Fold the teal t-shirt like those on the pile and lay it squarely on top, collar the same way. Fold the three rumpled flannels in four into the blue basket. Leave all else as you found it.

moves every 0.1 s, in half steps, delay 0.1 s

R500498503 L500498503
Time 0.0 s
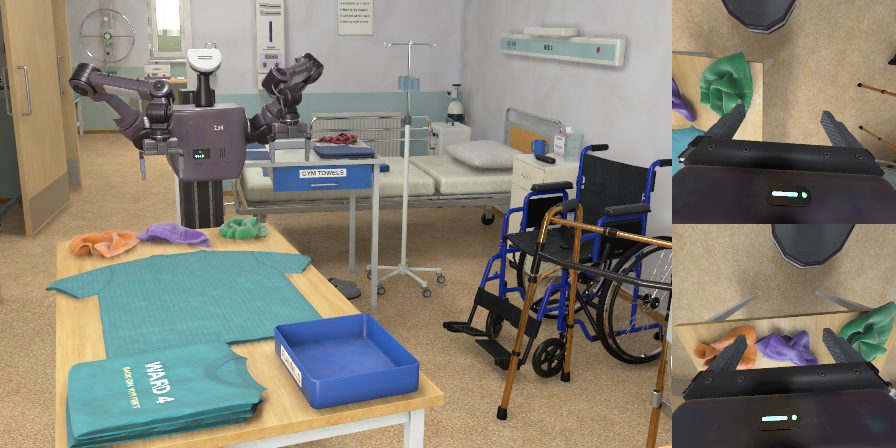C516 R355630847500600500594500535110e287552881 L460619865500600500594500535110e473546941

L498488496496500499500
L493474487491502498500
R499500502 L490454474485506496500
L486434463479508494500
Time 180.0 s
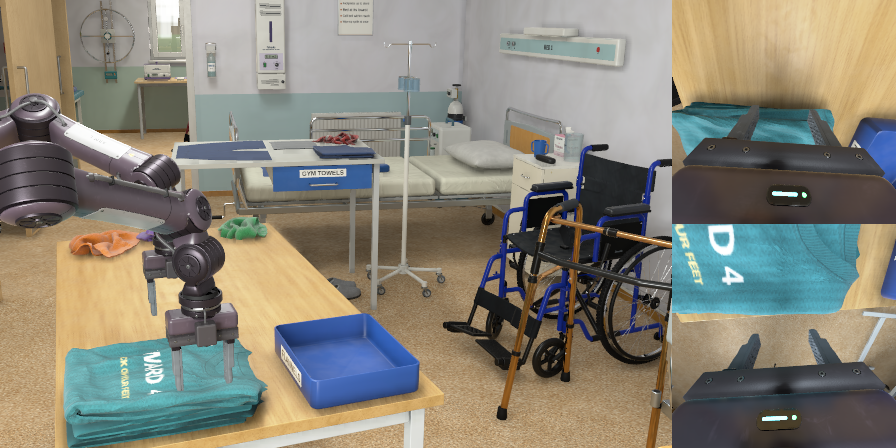C516 R445650526500600500594500535070e404551469 L416650605500600500594501535070e347553618

R532562505e506560541 L528564517
R522560504 L521562512
R510550503 L510552503
R502532504 L502534497
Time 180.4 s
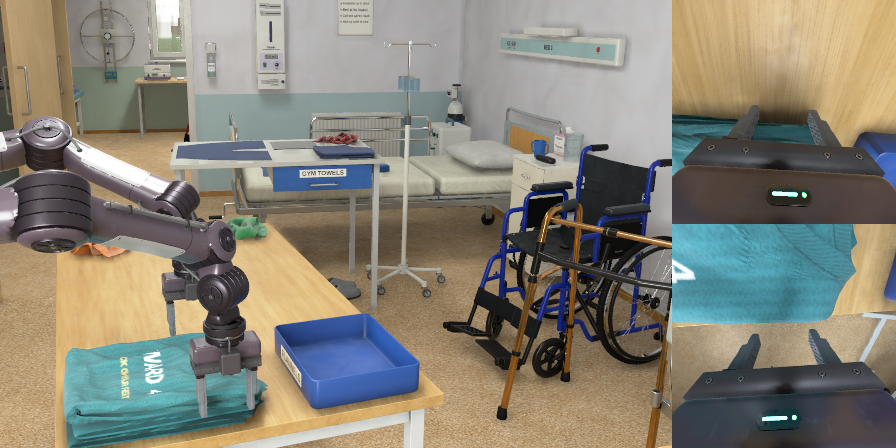C516 R453663527499600500594500535070e406562477 L423664609499600500594501534070e353563611

R497514500 L497516498
hold
hold
hold
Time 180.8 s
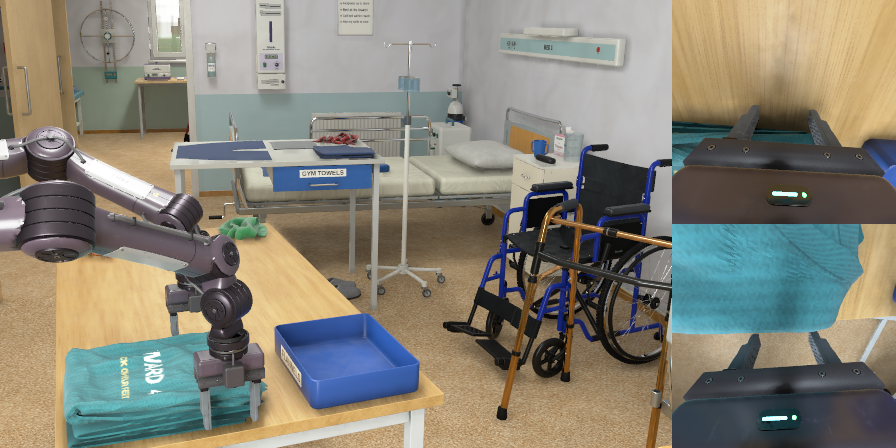C516 R454668528500600500594500535070e406565479 L424668609500600500594500534070e354567610

hold
hold
L493498499
hold
hold
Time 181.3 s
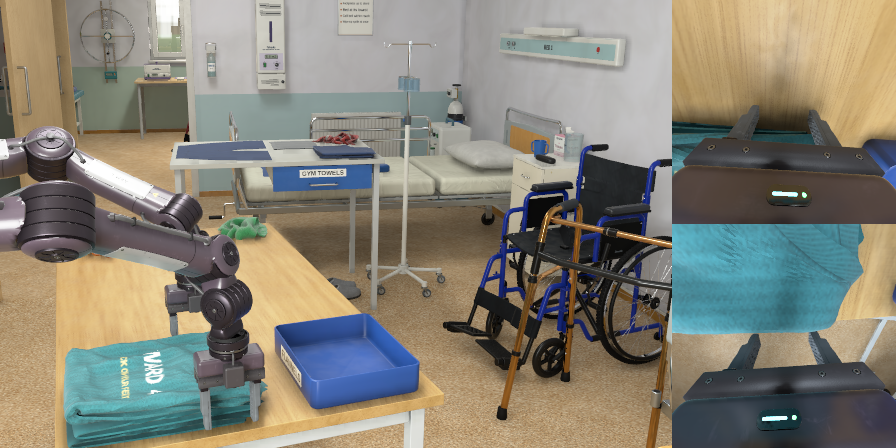C516 R454668528500600500594500535070e406565479 L424668609500600500594500535070e354567610

hold
R496498502 L497498498
R495498503 L498498496
R492498507 L499498492
R493500509 L497500490
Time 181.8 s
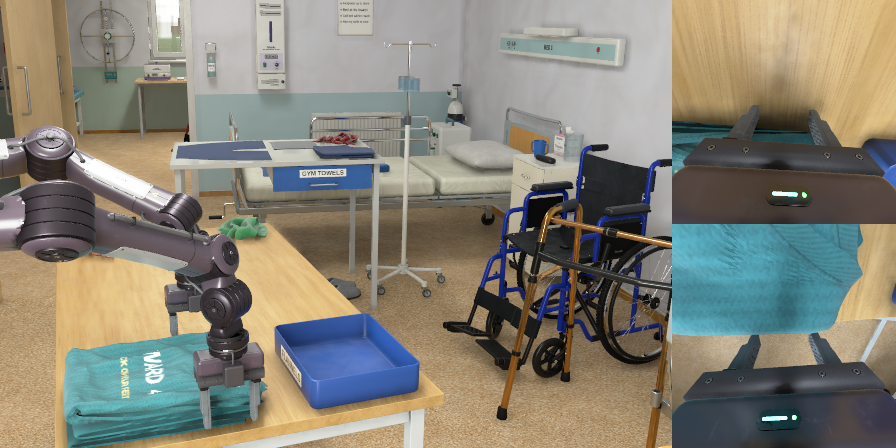C516 R454668528500600500594500535070e406565479 L424668609500600500594500534070e354567610

R491500511 L499500492
R491498511 L500498490
R493498509 L500498490
R493498509 L499498489
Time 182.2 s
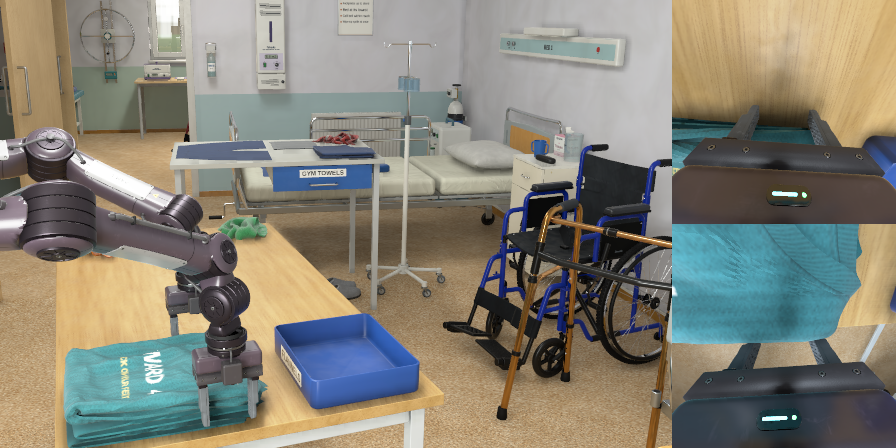C516 R453668531500600500594500535070e405565481 L425668607500600500594500535070e355567609

R491498511 L499498489
R493498512 L500498490
R494498508 L498498493
R493498505 L497498495
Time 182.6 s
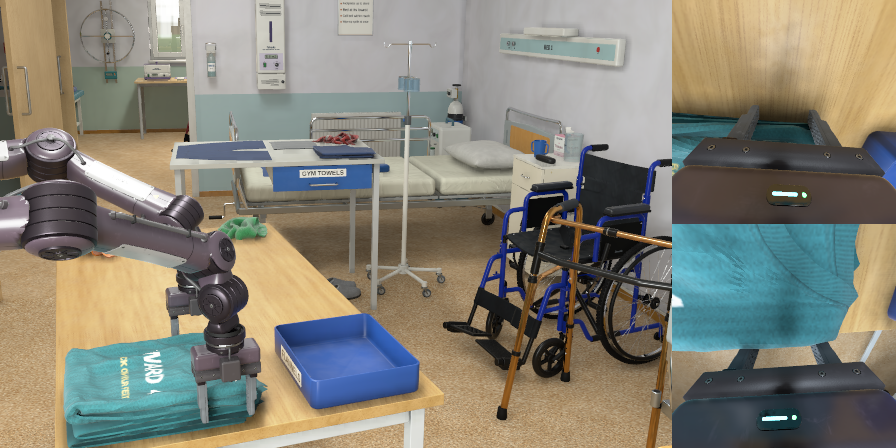C516 R452668534500600500594500535070e405565483 L425668604500600500594500534070e356567607

R496498502
L497498498
hold
hold
hold
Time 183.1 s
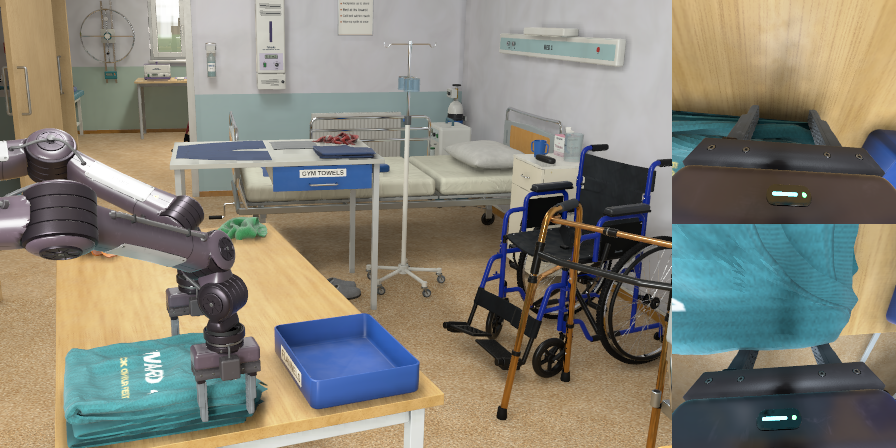C516 R451668534500600500594500535070e405566483 L426668604500600500594500535070e356567607

R501490486500502500500 L491490511
R505478474500506500500 L486476522
R501452476500512500500 L485448519
R494428482500520500500 L485424506
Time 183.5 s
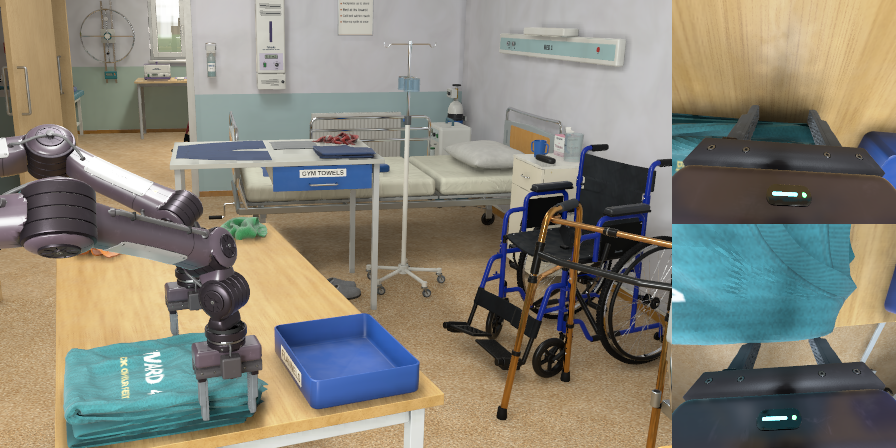C516 R453665531500600500595500532070e405564481 L424665607500600500594500535070e355566609

R490424487500524500500 L484422500500498500500
R487438487500528500500 L483436499500496500500
R489452489500532500500 L486452499500494500500
R489462491500536500500 L484464498500492500500
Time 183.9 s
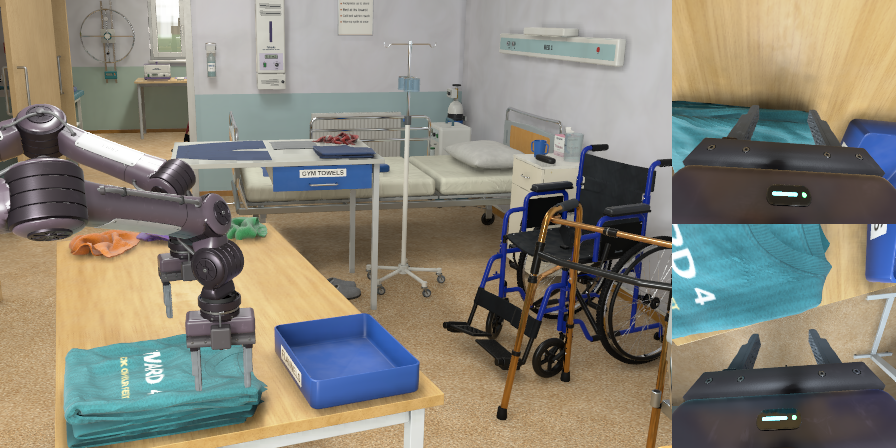C516 R451650528500600501599499512070e405556474 L421650607500600500593500536070e350556614

R486466492499538502500 L481466495500492503500
R483464489499538502500e496482489 L477464494499494502500
R480460487500538500500e494472488 L473460492500494500500
R478460486500538500500e494476485 L469460494500492500500
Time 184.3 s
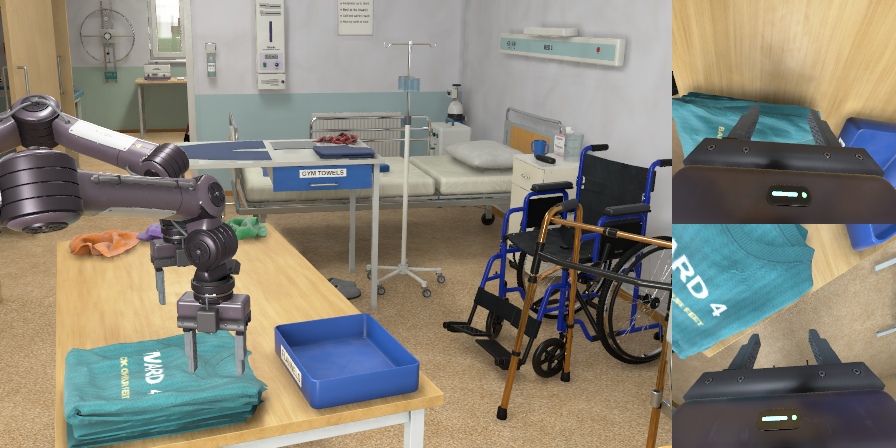C516 R448642526500600500599500484070e405553469 L418642606500600500591500541070e347552617

R477460487500536500500e493476487 L471460492500492500500
R477460487500536500500e491472488 L471460492500492500500e483470505
R479460488500538500500e491468493 L471462492500492500500e483468502
R479462488500538500500e489472494 L473462492500494500500e484470500
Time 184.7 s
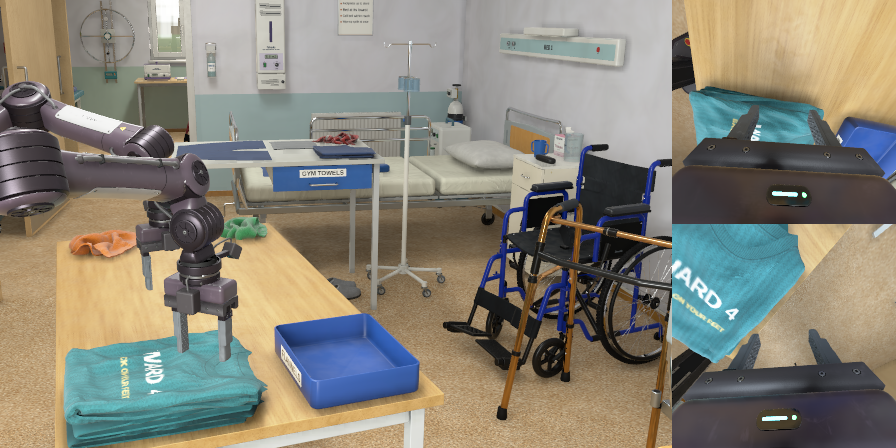C516 R444633524500600500590500456070e403546464 L412633605500600500588500547070e342545621

R481464492500538500500e488472499 L476464491500494500500e488470496
R482468494500538500500e492476501 L478468493500492500500e491476495
R485472496500538500500e495484503 L484474495500492500500
R488478496500538500500e493482505 L487478495499494502500
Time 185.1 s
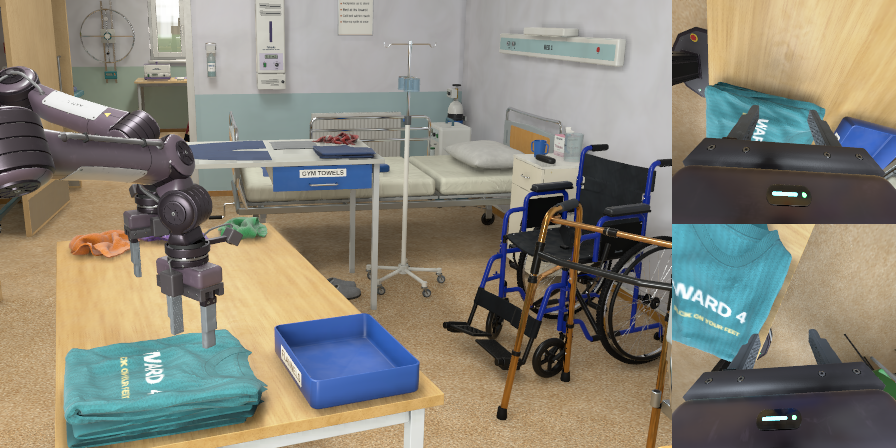C516 R440626522501600500573500432070e400539461 L407626603500600500586499552070e337538622

R490480497500536500500e495486503 L488478496499494502500
R490480497500536500500e496492502 L487480495500494500500e497486495
R488480496500538500500e493488505 L487480495500494500500e495484493
R488478496500538500500e493486505 L485478496500494500500e495484493
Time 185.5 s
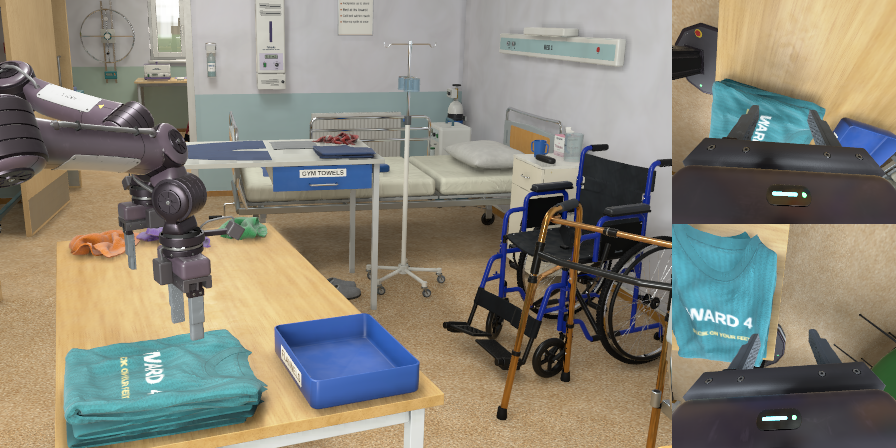C516 R438622522501600500551500414070e398536460 L405622602500600500583500556070e335536622

R488478499500538500500e496492505 L485480496500494500500
R488480499500538500500e493488505 L488480496500494500500
R490480497500538500500e492484507 L488480496500494500500
R490480497500536500500e495490503 L488480496500494500500e496484492
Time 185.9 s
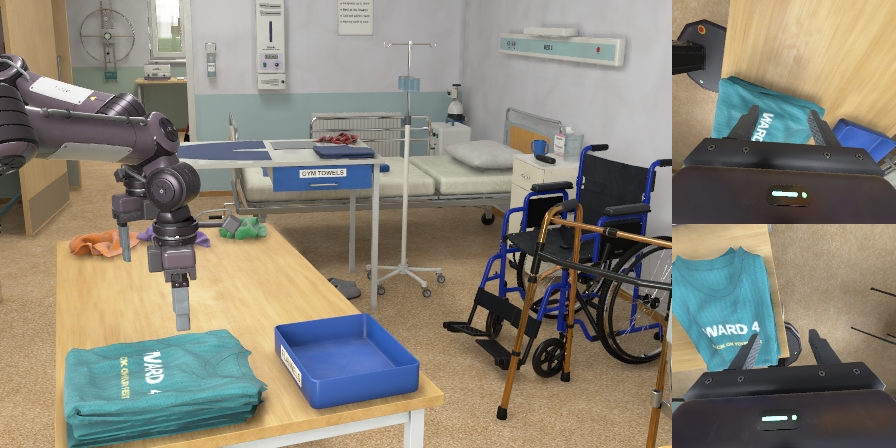C516 R436617521501600500524500403070e396532459 L403617601500600500580500559070e332533622

R488480499500536500500e496492505 L488480496500494500500e496480489
R488480499500538500500e492484507 L488480496500494500500e495484491
R488480499500538500500e492486507 L487480495500494500500
R488480499500538500500e496492505 L487480497500494500500
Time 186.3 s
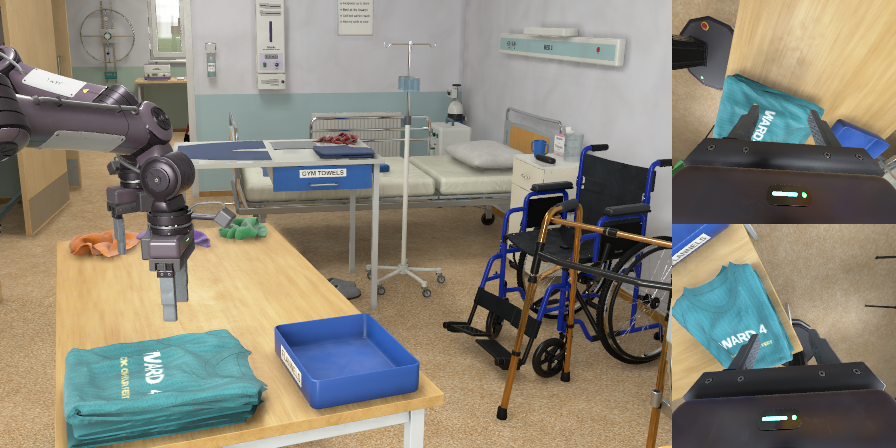C516 R435613521501600500495500400070e394529458 L401613600500600500578500563070e330529622

R488480499500538500500e492486507 L488482499500494500500
R490482500500536500500e491486508 L488482496500494500500e495486491
R488482499500536500500e495494506 L488480493500494500500e494482488
R488480499500538500500e495490506 L488480496500492500500e496484489
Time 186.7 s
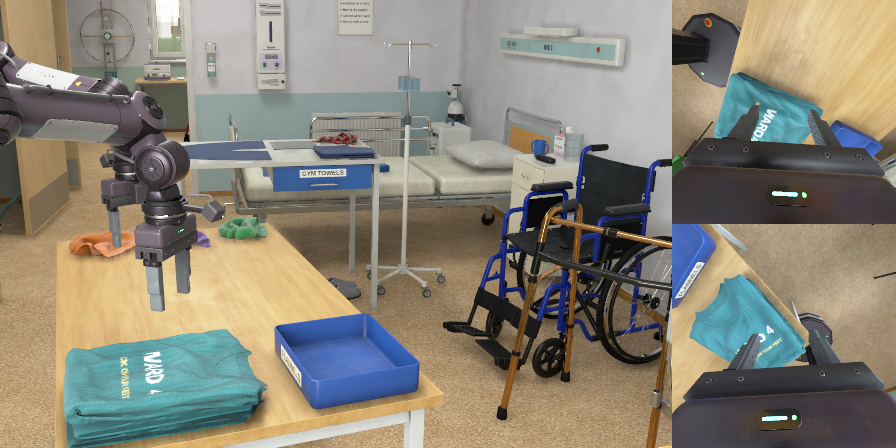C516 R433609521501600500467500406070e392526458 L398609600500600500574500567070e327526621

R490480500500538500500e490484510 L488480496500494500500
R489482501500536500500e494490508 L488482496500494500500
R490484500500528500500e499498504 L490486497
R493488499500520500500e501500506 L494488498500496500500
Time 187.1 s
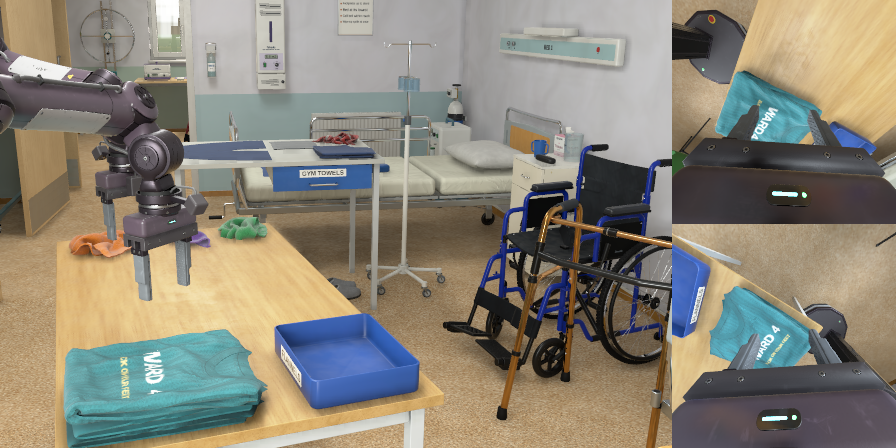C516 R431605521501600500442500419070e390523458 L396605599500600500571500570070e325523620

R496494499500512500500
hold
hold
hold
B500502500
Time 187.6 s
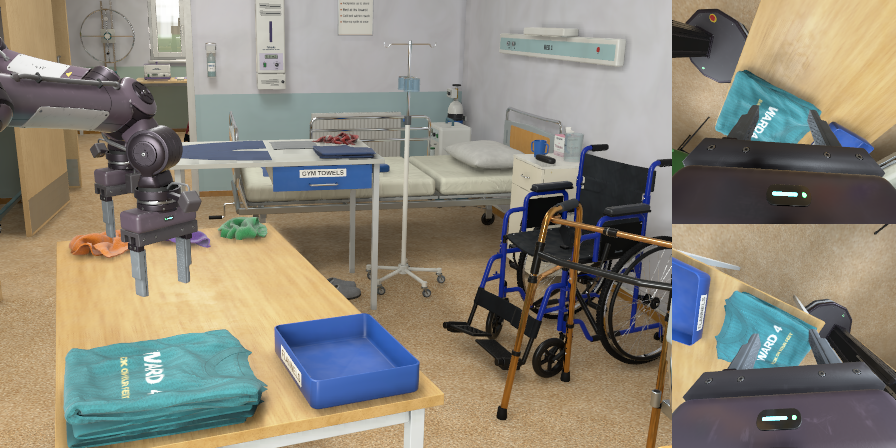C516 R430604521500600500436500423070e390523458 L396604599500600500570500571070e324523620

B500506500
B500511500
B499516500
B499520500
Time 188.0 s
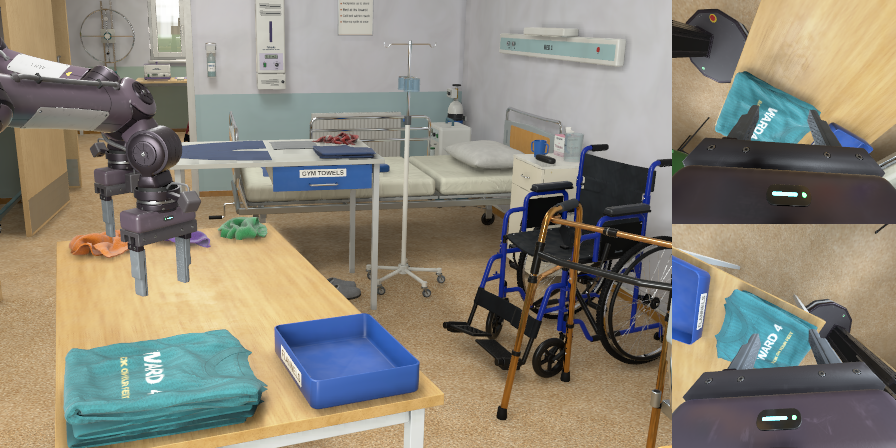C516 R430604522500600500436500423070e389523460 L395604600500600500570500571070e323523623

B499524499
R496498502 B499528499
B499531499
B499535500
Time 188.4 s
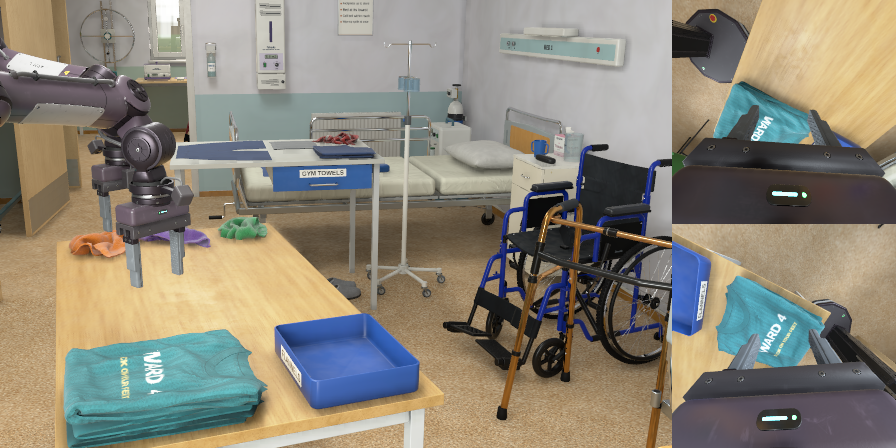C516 R425604532500600500436500423070e385523469 L391604610500600500570500571070e319523632

B499539500
B499543499
R495498503500500500500 B498546499
B498549500
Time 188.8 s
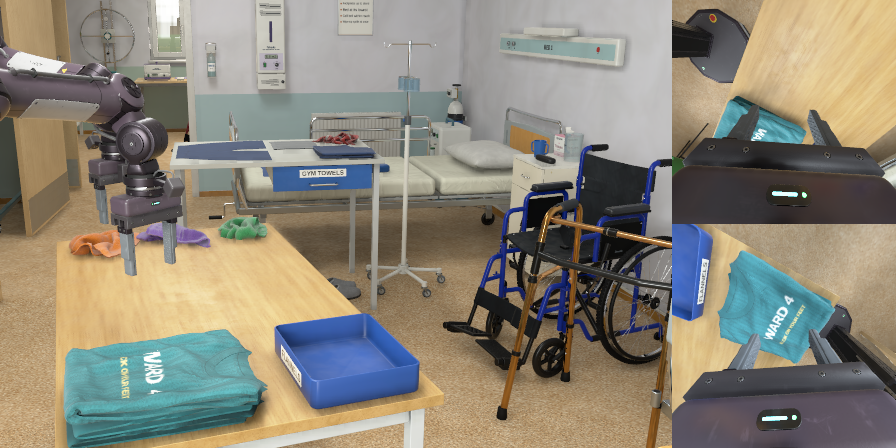C516 R419604547500600500436500423070e378523485 L385604625500600500570500571070e313523647

B498552500
R497498500 B498555499
B498558499
B498560499
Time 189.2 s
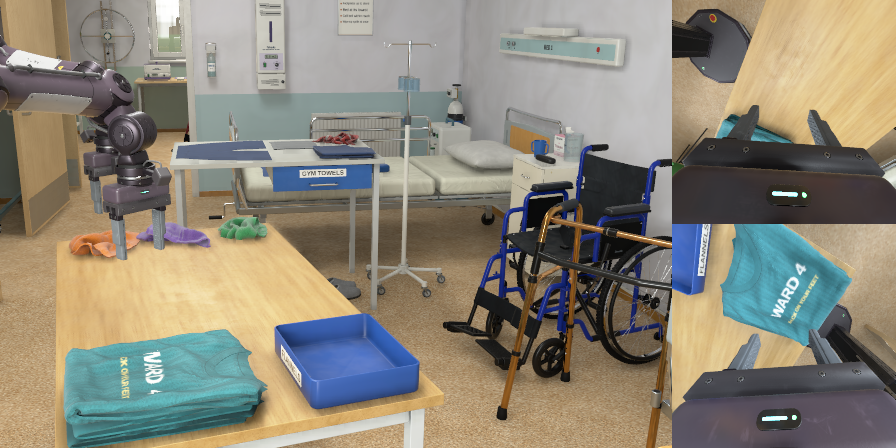C516 R409604568500600500436500423070e368523505 L375604646500600500571500571070e303523668

B498562499
B498563499
B498565499
B498566499
